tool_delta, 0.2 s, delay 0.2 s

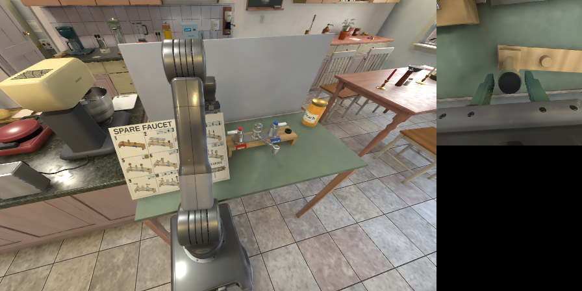R -48 531 718, 0 100 0, -97 0 -24, 50. Base. Head -14 46. Camera 662, 0 72 70, 100 0 0

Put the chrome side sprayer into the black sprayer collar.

R500500501500500500460 B500500500
